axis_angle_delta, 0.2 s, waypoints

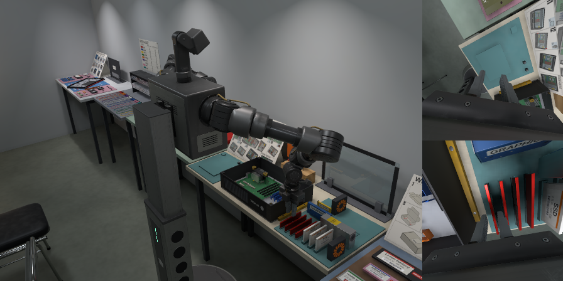R 355 -325 68, 0 0 -100, 4 -100 0, 22. L 372 373 232, 0 0 -100, 80 -61 0, 33. Base. Camera -601 -1277 1054, 46 78 -42, 84 -53 -7

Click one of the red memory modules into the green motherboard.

right position: -0.2 0.0 -2.4
left position: 0.0 0.0 0.0
base: 0.0 0.0 0.0
